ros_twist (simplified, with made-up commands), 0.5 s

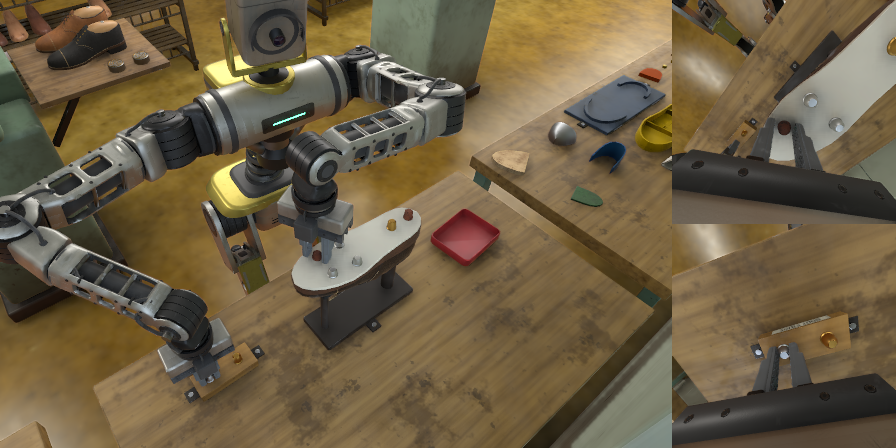R 381 -343 34, 0 0 -100, -1 100 0, 16. L 377 -101 223, 0 0 -100, 84 54 0, 26. Base. Camera 820 -358 862, -56 37 -74, 55 83 1

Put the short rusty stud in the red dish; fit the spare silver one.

right_twist: {linear: {x: 0.000, y: 0.000, z: 0.000}, angular: {x: 0.00, y: 0.00, z: 0.00}}
right_gripper: {position: 0.000}
left_twist: {linear: {x: 0.000, y: 0.000, z: 0.001}, angular: {x: 0.00, y: 0.00, z: -0.08}}
left_gripper: {position: 0.000}
cmd_vel: {linear: {x: 0.000, y: 0.000}, angular: {z: 0.000}}
